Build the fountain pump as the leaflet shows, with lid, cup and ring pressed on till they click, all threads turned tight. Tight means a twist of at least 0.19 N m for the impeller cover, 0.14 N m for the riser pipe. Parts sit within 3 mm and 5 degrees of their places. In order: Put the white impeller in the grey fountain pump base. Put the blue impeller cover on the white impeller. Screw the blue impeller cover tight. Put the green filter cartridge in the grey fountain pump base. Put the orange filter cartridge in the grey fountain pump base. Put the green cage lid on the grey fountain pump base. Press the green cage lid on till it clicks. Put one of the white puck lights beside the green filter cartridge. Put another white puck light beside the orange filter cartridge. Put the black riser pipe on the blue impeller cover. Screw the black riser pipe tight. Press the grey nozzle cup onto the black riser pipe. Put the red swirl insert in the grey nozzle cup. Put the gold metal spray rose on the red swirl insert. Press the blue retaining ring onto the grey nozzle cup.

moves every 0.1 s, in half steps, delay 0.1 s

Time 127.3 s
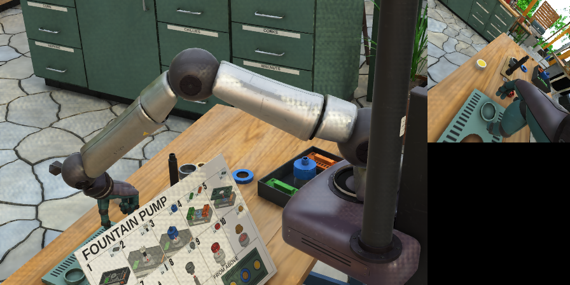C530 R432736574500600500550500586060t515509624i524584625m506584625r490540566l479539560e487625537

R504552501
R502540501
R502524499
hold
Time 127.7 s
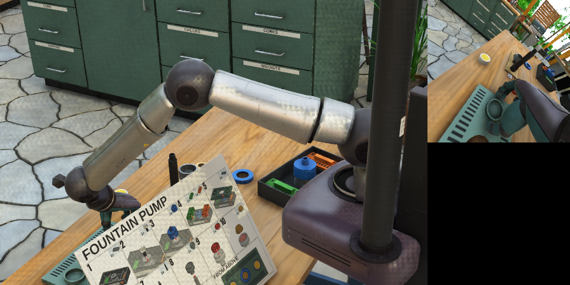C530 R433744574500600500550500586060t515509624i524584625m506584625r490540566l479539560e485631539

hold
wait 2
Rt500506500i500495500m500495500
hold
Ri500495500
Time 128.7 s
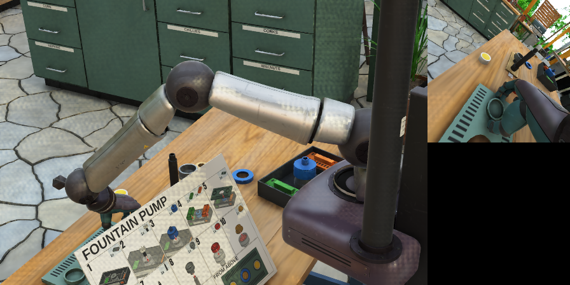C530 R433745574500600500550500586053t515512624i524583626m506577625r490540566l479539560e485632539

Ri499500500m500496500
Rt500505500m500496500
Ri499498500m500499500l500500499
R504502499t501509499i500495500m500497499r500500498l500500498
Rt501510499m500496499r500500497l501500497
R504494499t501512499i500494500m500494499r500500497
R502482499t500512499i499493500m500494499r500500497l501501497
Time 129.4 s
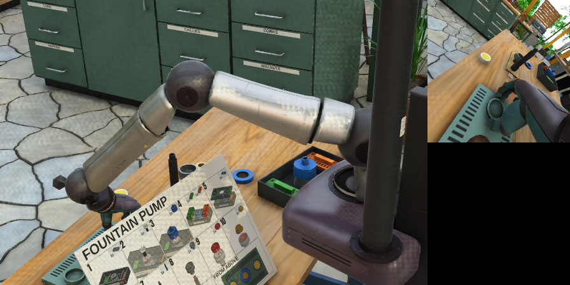C530 R433745574500600500550500586047t515516624i524581626m506574625r490540564l479539558e485632539

R502470501t500513498i499493499m500492498r500500497
R502458501t500514497i500494499m500488497r500500497l500500498
R504456501t500516497i500494499m499487497r500500497l500500498
R504456499t500517497l500500498
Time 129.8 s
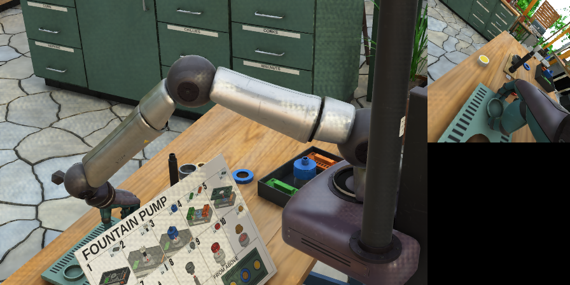C530 R433740574500600501550500586043t516517624i523575625m507574625r490540561l479540555e486630539

R502464501t500519496i500494499r500501498l500501498
hold
R502490501
Rt500520496i499495499m500487496r500501498l500501498
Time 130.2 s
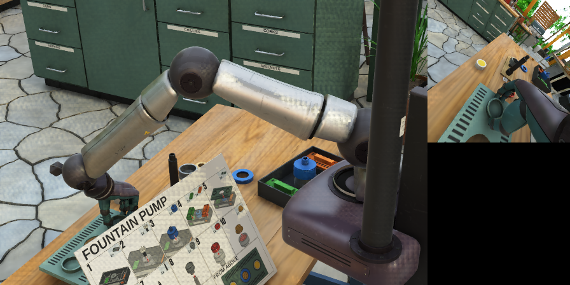C530 R433735574500600501550500586042t515517624i524574625m506574625r490541558l478541553e487625539

hold
hold
Rm500491498r499499503l501499503
hold
hold
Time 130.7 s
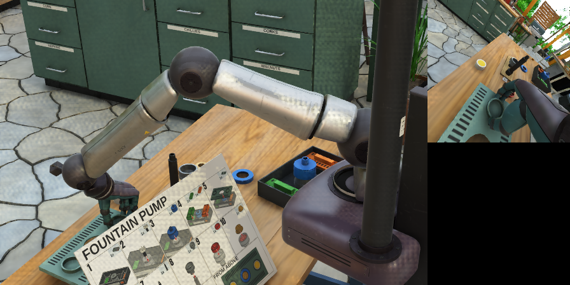C530 R433735574500600501550500586042t515517624i523575625m506574625r490541558l479541552e487625539

Rr500498502l501499502
hold
Rm500493498l501499502
hold
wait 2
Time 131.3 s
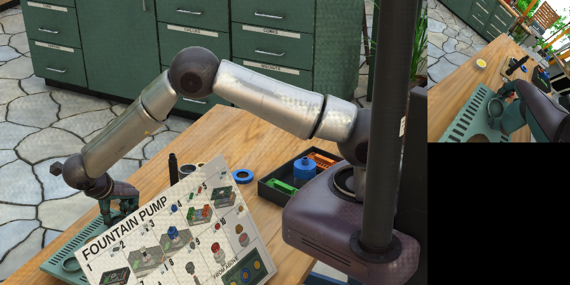C530 R433735574500600501550499586042t515518624i523575625m506575626r490539561l479539556e487625539

R502480507498502499500
R503462518e507482504
R509434536498504501500
R519414551
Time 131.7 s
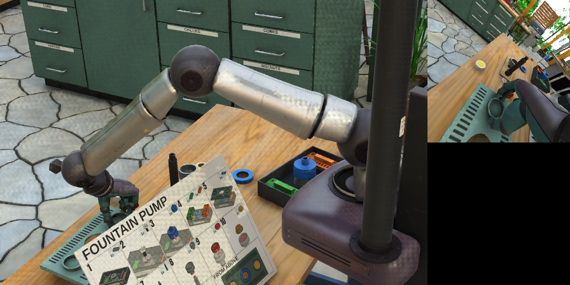C530 R433733575500600500551500586042t515519624i523575625m506575626r490539561l479539556e488624539

R536402564498504501500
R551398570498504499500
R567404573498506499500e553424525
R580412572
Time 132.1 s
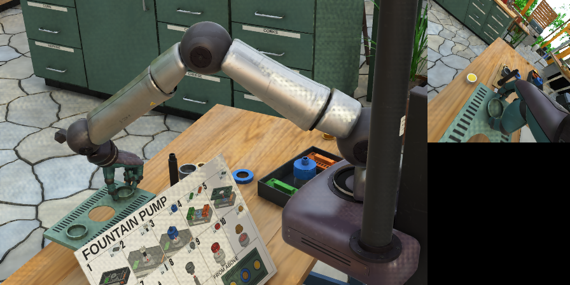C530 R437718585500600499553500585042t515519624i523575625m506575626r490539561l479539556e494613544

R590422573498506499500
R598430573
R605440571500506500500
R610446568500506500500e567442514
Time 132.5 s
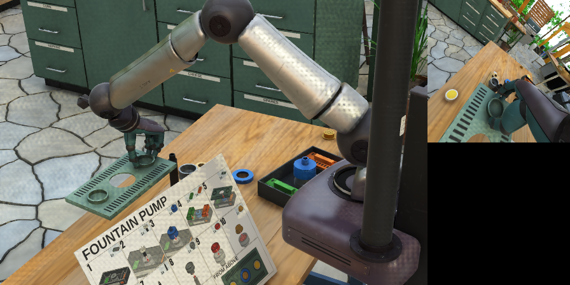C530 R451704597500600499555501583042t515519624i523576625m506575626r490539561l479539556e505600548

R614454567498506499500e566448510
R617460566498506499500
R622466563
R624470562498506499500
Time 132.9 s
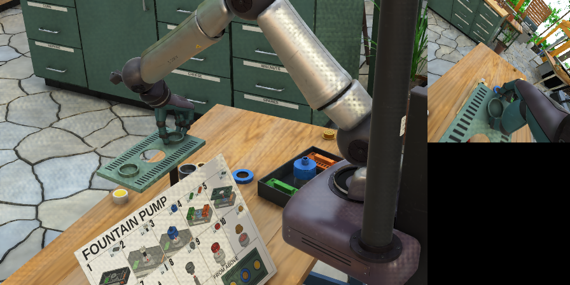C530 R469696609500600498558501581042t515519624i523576625m506575626r490539561l479539556e516591550

R626476560
R627480558498506499500
R628486556
R628490554500506500500e546478505
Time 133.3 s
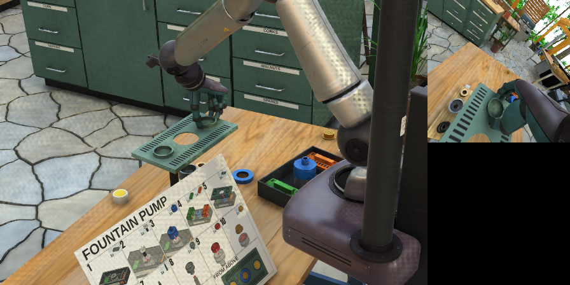C530 R490692620501600498560501580042t515519624i523576625m506575626r490539561l479539556e527584553

R629496553500506500500
R629502551500506500500
R630508549498506499500
R633514545
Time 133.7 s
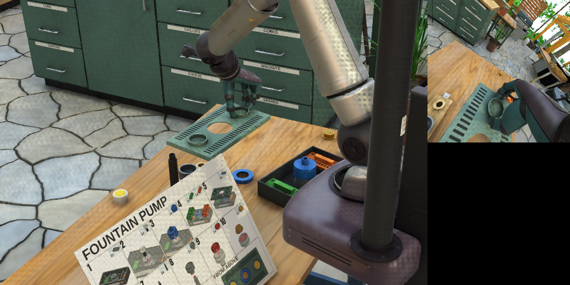C530 R511692629501600498563501578042t515519624i523576625m506575626r490539561l479539556e535581554

R631520543498506501500
R630526538
R629534536500506500500e516508533
R626544531500506500500e508516540
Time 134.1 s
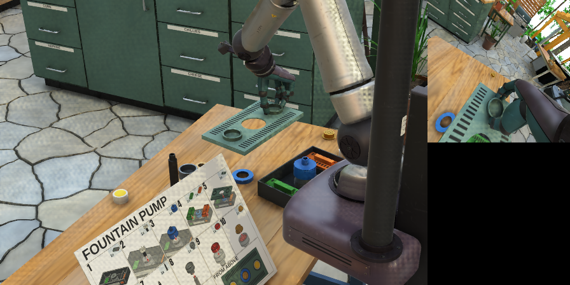C530 R533695637501600496565502576042t515519624i523576625m506575626r490539561l479539556e541580558

R622556524
R615568518500506500500
R602580508
R584586498500504500500
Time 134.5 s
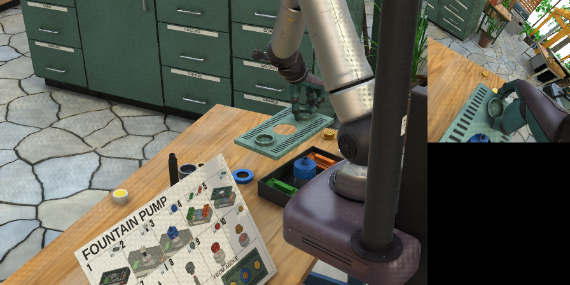C530 R554704642501600496567502574042t515519624i523576625m506575626r490539561l479539556e542584566

R557578491
R535560487
R518534488e470528519
Re483514508
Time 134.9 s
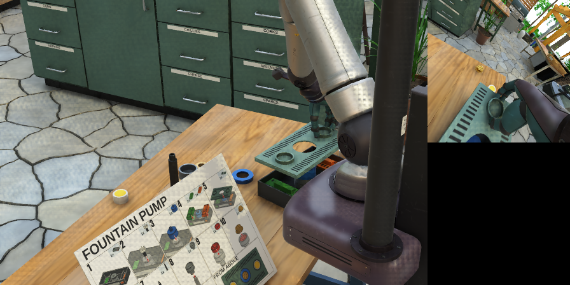C530 R565718642501600496569502573042t515519624i523576625m506576626r490539561l479539556e537591575

hold
R501500498
hold
R501498498498500501500
hold
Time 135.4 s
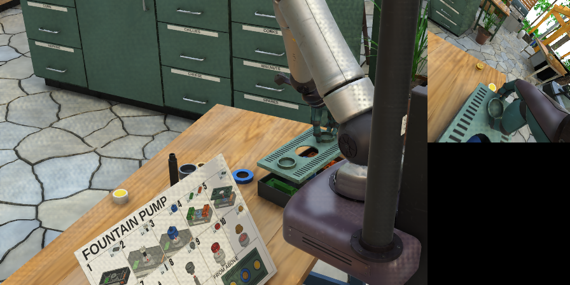C530 R566720642501600497569502573042t515519624i523576625m506575626r490539561l479539556e534593576

hold
hold
hold
hold
hold
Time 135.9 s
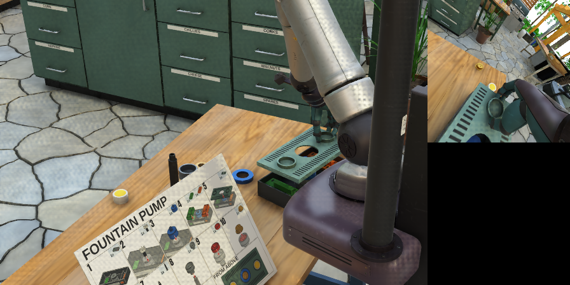C530 R566720641501600496569503573042t515519624i523576625m506575626r490539561l479539556e535593576

R501500498
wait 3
R499516498
R497534497501502502500
R495544496
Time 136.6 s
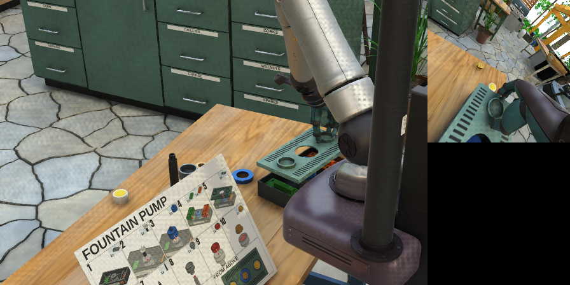C530 R566720641501600496569503573042t515519624i523576625m506576626r490539561l479539556e535593576

R497540497
R501526496
hold
hold
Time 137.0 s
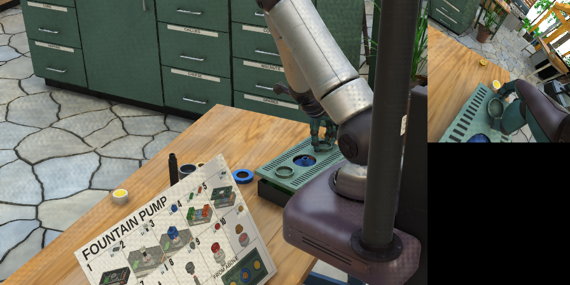C530 R565727641500600496569503572042t515519624i523576625m506576626r490539561l479539556e528600579

R501500498
hold
hold
hold
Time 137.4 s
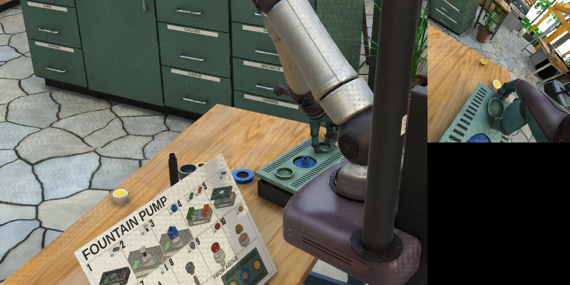C530 R565728641500600496569503572042t515519624i523576625m506576626r490539561l479539556e528600580

R502508499498500499500
R505518497
R505524497
R502524499
R501520498
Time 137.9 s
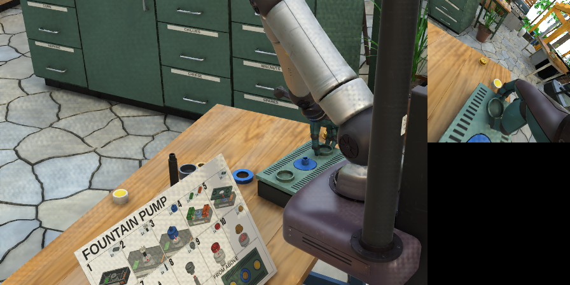C530 R565731641500600496569503572042t515519624i523576625m506576626r490539561l479539556e526603581

R501516498
R501510498
hold
hold
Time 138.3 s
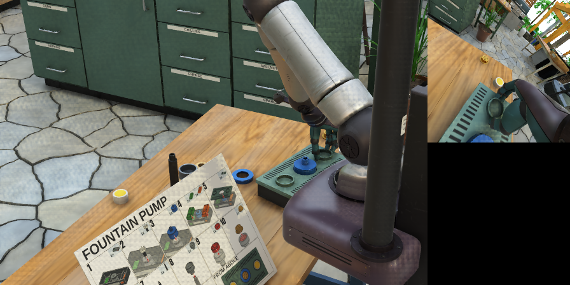C530 R565734641501600496569503572042t515519624i523576625m506575625r490539561l479539556e523606582

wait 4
R502502499500500500500t500510498i500497499m500496499r500499500l500499501
Rt500499500i500499500m500499500r500500499l500500501
Rt500498500i500502500m500502500r500500499l500501500
Rt500496500i500505500m500505500r500501500l500501499
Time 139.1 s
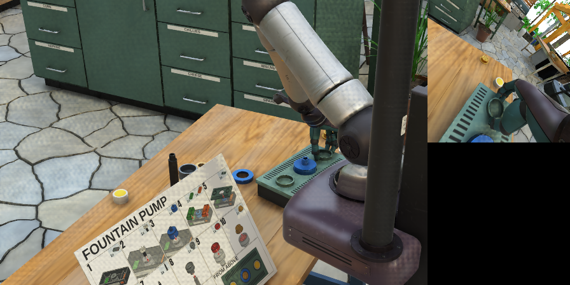C530 R565734641501600496569502572043t515518624i523576625m506576625r490538562l479538556e523607582

Rt500490500i500512501m500511500r500500501l500500501
Rt500487500i500518501m500516500r500501503
Rt500490500i500519500m500515500r500501503
Rt500496500i500516499m500506500r500501503l501500502
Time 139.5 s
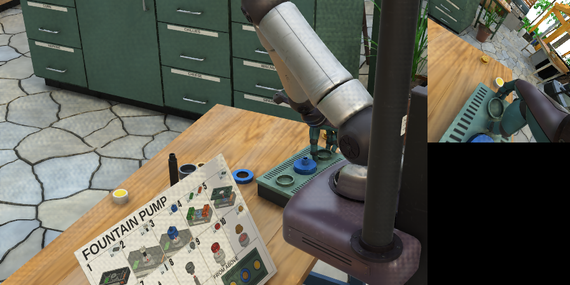C530 R565734641501600496569502572061t515508625i523583626m506586625r490539562l478539557e523607582

Ri500501499m500499500
Ri500494500m500496500
Ri500493501r500501501l500500501
hold
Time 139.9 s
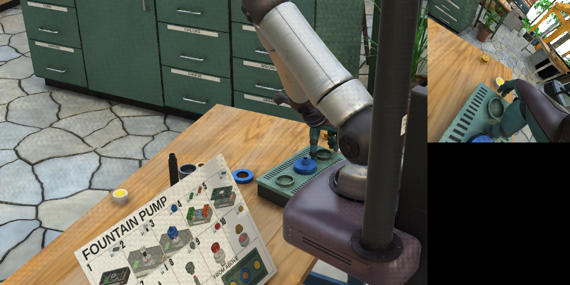C530 R565734641501600496569502572073t515504625i523594625m506591625r490540565l479539559e523607582

R501488498i500498500
R501470498e524470488
R496448493e536448475
R488430484e543430458
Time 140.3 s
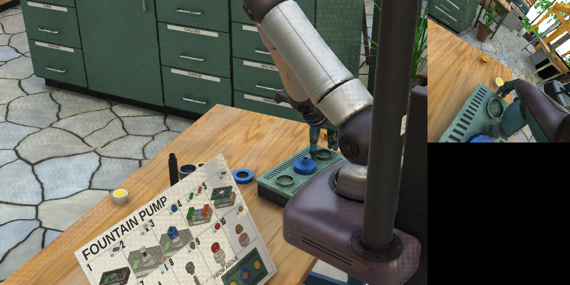C530 R565732641501600496569502572070t515504625i523589625m506589625r490540566l479539559e524605581

R468432464502500501500
R444454439504500501500
R432486425504500501500
R433514427504500501500
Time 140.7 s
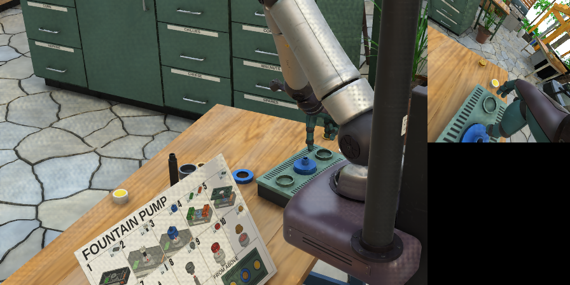C530 R561722636500600497569502572070t515504625i523589625m506589625r490540566l479539559e528595573

R453536445504500501500
R472554467
R490558485
R497554495
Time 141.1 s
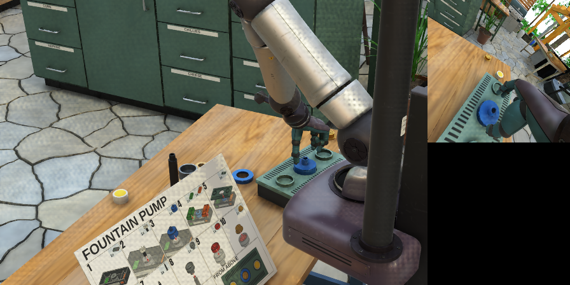C530 R551727626500600499569501572070t515504625i523589625m506589625r490540566l479539559e515599564

R502542499
R502532499
R502524499
R501526498
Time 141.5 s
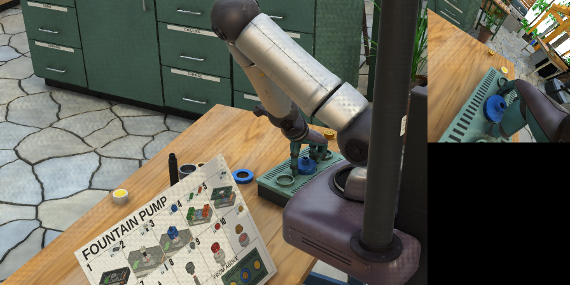C530 R551734626500600500569500572070t515504625i523589625m506588625r490540566l479539559e506608565

R501532498m500501501
R499536498i501501500
R499536498m500503502
Ri501502501
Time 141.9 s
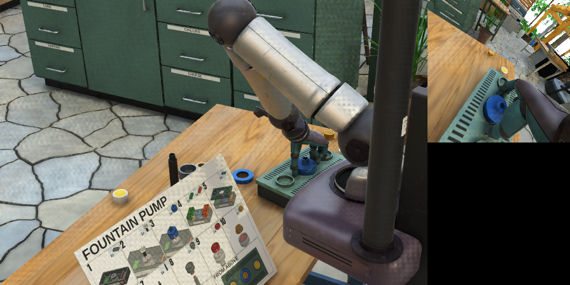C530 R551734626500600501570500572070t515503624i523588625m506587624r490540566l479539559e505610565

Rt501503500m500504502
Ri501503501m500505502
Rt501504500i501504500
R497536497t501504501m500506502
